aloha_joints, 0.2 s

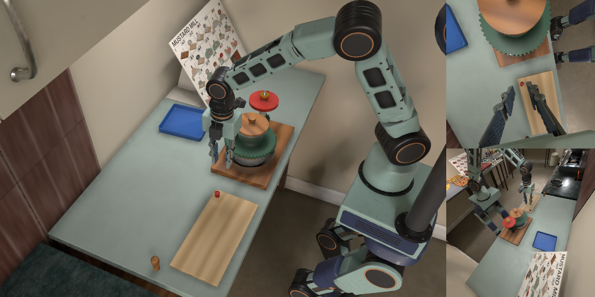R joints -39 26 -21 107 11 49 94, 465 170 156, 1 -1 -100, -99 -14 0, 32. Torso joints 373. Base. Camera 12 888 1070, 37 -59 -72, -85 -53 0
[-0.676, 0.454, -0.371, 1.861, 0.201, 0.861, 1.643, 0.24, 0.373, 0.000, 0.000, 0.000]

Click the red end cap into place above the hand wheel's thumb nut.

[-0.661, 0.544, -0.308, 1.862, 0.229, 0.768, 1.550, 0.24, 0.373, 0.000, 0.000, 0.000]
